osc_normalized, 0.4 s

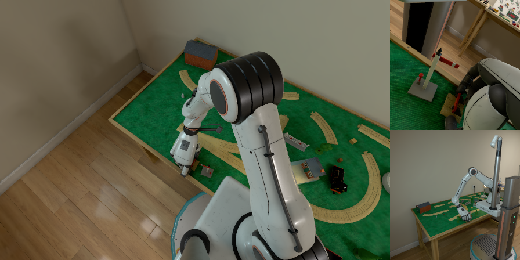R 189 346 747, 2 -15 -99, -99 -13 0, 30, tips 23 31 157, 23 103 159, 9 62 105, -14 57 94, -30 56 85. Base. Head 35 63. Camera -8 195 1597, 37 26 -89, 58 -82 0

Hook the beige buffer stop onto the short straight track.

[-0.001, 0.002, -0.032, 0.000, 0.000, 0.000, 0.65, 0.002, 0.035, -0.017, 0.002, -0.033, -0.016, 0.000, 0.000, 0.000, 0.000, 0.000, 0.000, 0.000, 0.000, 0.000, 0.000, 0.000, 0.000, 0.000, 0.000]
